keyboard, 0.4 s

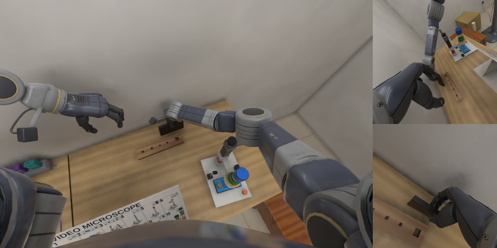R -83 767 437, 6 99 -13, -38 14 91, 17, tips 15 31 124, 24 62 125, 6 62 126, -10 40 66, -21 39 60. L -243 443 243, 0 100 0, -93 0 -36, 59, tips 15 -9 124, 24 -84 126, 6 -84 125, -10 -41 66, -21 -39 59. Base. Head 0 60. Camera 854, 0 87 49, 100 0 0

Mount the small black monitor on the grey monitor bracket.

R> f1 x6 thumb 0 3 -1 index 0 -2 -1 middle 0 -3 -1 ring 0 0 -1
